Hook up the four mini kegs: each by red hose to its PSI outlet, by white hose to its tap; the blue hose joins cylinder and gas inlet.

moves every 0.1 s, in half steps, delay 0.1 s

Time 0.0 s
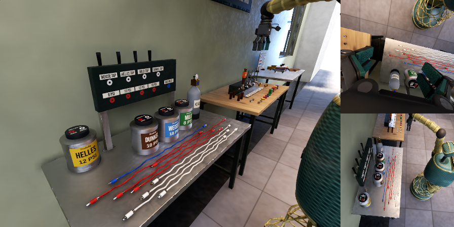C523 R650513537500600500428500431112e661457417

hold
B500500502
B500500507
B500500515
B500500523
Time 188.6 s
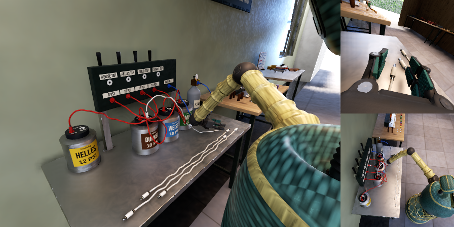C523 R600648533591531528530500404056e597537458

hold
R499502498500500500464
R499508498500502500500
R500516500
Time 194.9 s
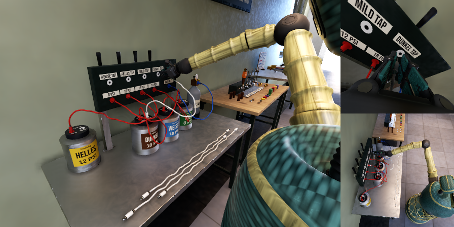C523 R492549532441530575562457566014e622490429

hold
hold
hold
hold
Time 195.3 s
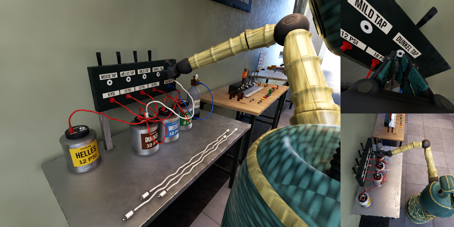C523 R492549532441530575562457566014e622490429

hold
R494498510
R488496520
R484496525
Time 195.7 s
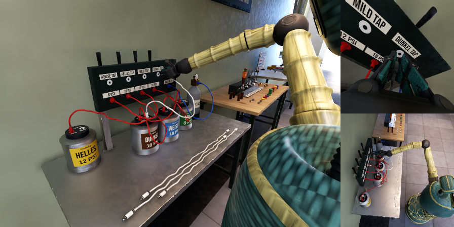C523 R491549534441530575562457566014e621491429

R484494525
R487494518
R488496511
R490500508
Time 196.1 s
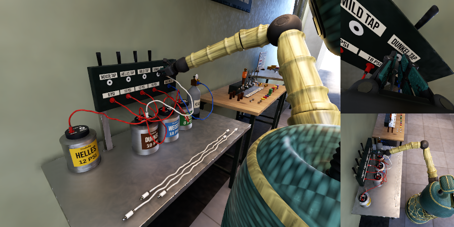C523 R488548539441531575562457566014e615491430

R490500508
R490498508
R489498506
R493498504
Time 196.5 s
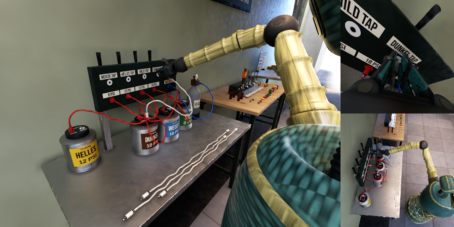C523 R486549541441531575562458566014e613491431

hold
hold
hold
hold
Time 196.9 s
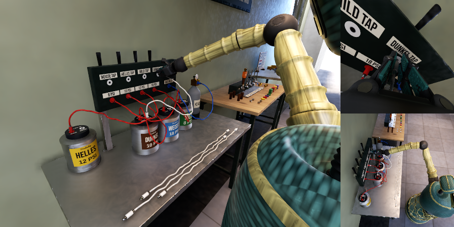C523 R486548541441531575562458566014e612491430

R489500509
R481500515504498503500
R476502518
R476504518505498504500
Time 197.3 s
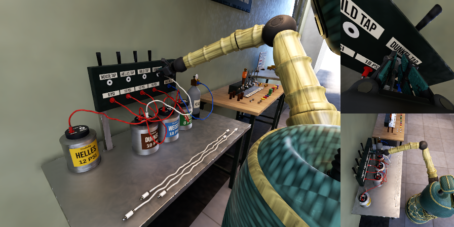C523 R485549542441531575562458566014e611491431

R475504521
R473504522505496504500
R473504522509494509500
R474504519514492513500
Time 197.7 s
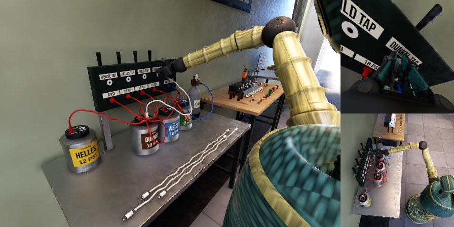C523 R485549542441530575562458566014e610493432

R478502519511492512500
hold
hold
hold
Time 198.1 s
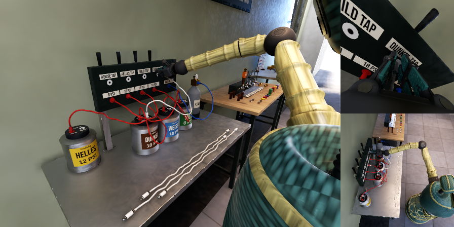C523 R485549542437524574562458566014e618501438

R484502509504498503500
R495500503501498502500
R500500500
R503500496500500500500
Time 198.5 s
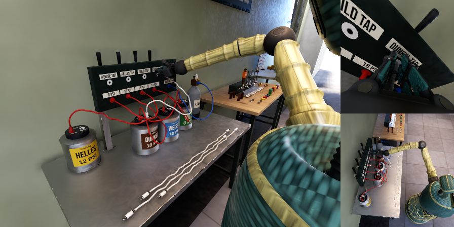C523 R484549543438524575562457566014e618500438

R504500495
R505500497500500500517
hold
hold
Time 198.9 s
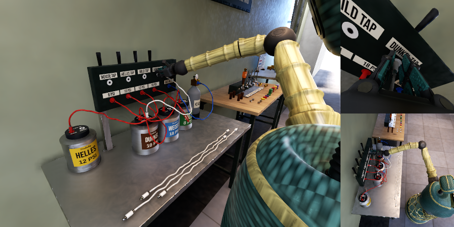C523 R485549542438523575562457566030e619501438

R499498498
R498498496
R503492489
R509486479
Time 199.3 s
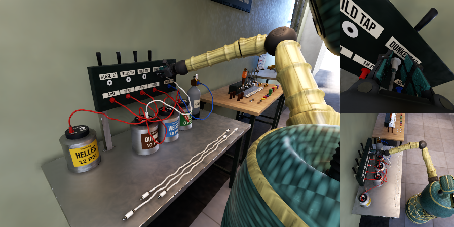C523 R486549542438523575562457565031e619501438

R521476463
R535466447
R555460433500512500500e550450450
R570460425501526497500e538436433
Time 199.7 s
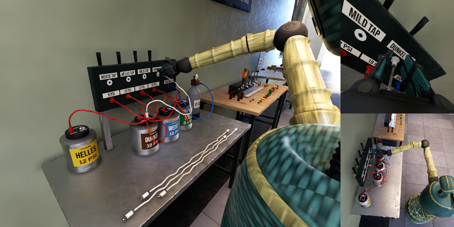C523 R492543533438523575563457565031e626496434

R578468418504548495500e506420419
R586474416507566496500e466410409
R592480415510580497500e427406405
R599484415511588496500e401416408
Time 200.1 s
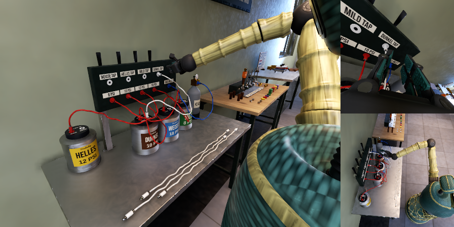C523 R509537516471521593582455536031e628481418

R602486412511586496500e396432416
R601490410512582498500e405450427
R598500421512574500500e418470451
R591520441510566501500e433488478
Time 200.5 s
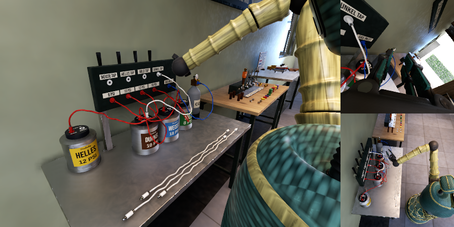C523 R531535497528512595586453481031e611467401

R587550472507556505500e448508510
R584578499506546506500e461524537
R582596516505536509500e478536556
R580604524503528510500e494542563
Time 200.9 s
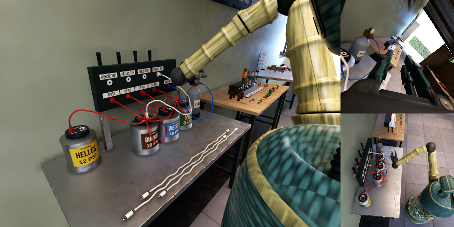C523 R549547492560510580575458449031e601467401

R579604527501520513500e512542564
R579604527500512516500e528542562
R579604527500506516500e540544560
R577606528500504516500e547548556
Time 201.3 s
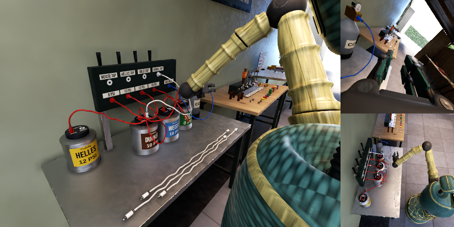C523 R566569498568515572572466439031e603476415

R577606528500502516500e554550552
R576604526501500518500e558550550
R576602526502500517500e558552550
R575602527503500519500e556556547
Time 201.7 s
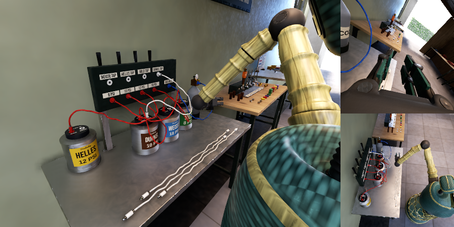C523 R583592504567523571575476438031e614487426

R575604529505500518500e555560545
R577602528507502517500e554564543
R575602527507504517500e549568544
R569602530507504517524e545572544
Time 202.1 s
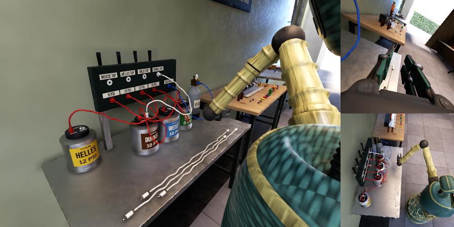C523 R600615510564528571576489436031e626500436

R552600535508504514500e527574545
R529600541506504511500e507578546
R508590544504502507500e487572543
R496576543e475562537
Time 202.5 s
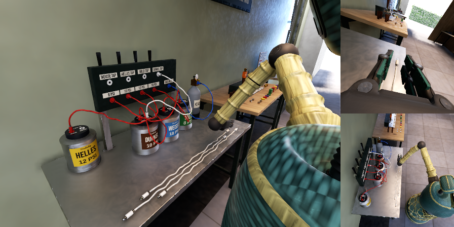C523 R610637519564531570574499433035e632516446

R494554531e478544526
R496534518
R498514508
hold
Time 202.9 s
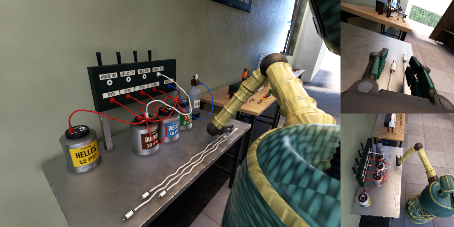C523 R610648525564530570574500433055e627526452

hold
hold
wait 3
R499496498
hold
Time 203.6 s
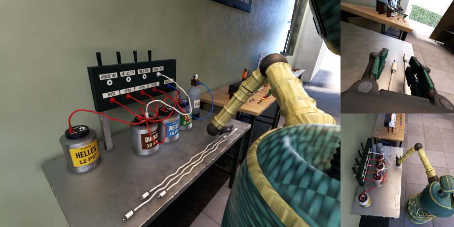C523 R610648525564531571574500433055e627527453

hold
hold
R505506509500502500465
R511514517
R510520515498502501500
